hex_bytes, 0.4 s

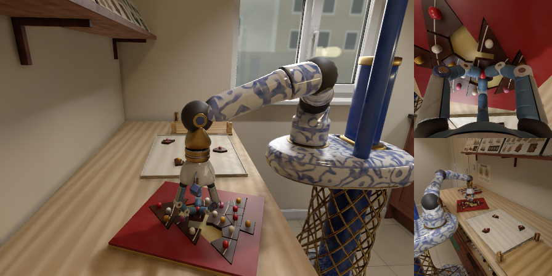R -17 385 544, 1 100 -1, -86 1 52, 10, tips 0 -13 132, 11 6 132, -12 6 132. Base. Camera 435, 1 32 95, 100 -2 0

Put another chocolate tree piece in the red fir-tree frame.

7FB7F18937FF7FF854FFF800800800800800800800800800800800800
